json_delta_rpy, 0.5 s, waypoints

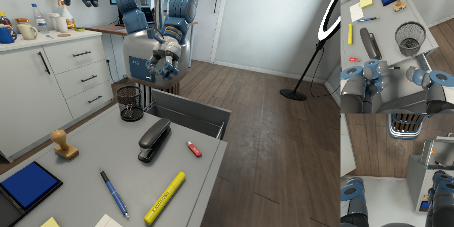R 411 -91 567, 0 0 -100, 0 100 0, 115, tips 0 -72 116, 15 70 117, -15 70 117. L 458 294 377, 61 -6 -79, -28 -95 -15, 27, tips 0 26 108, 15 -24 109, -15 -24 110. Camera 879 565 569, -72 -38 -58, -48 88 3

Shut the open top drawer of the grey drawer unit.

{"right": {"position": {"x": -0.4, "y": 0.1, "z": 0.3}, "rotation": {"roll": 0.0, "pitch": -0.1, "yaw": 0.0}}, "left": {"position": {"x": -111.0, "y": 74.3, "z": -29.1}, "rotation": {"roll": -4.0, "pitch": -2.3, "yaw": 7.1}, "grip": 0.17, "thumb": {"thumb_x": 0.0, "thumb_y": -3.5, "thumb_z": -1.1}, "index": {"index_x": 0.0, "index_y": 3.4, "index_z": -0.6}, "middle": {"middle_x": 0.0, "middle_y": 3.5, "middle_z": -1.0}}}
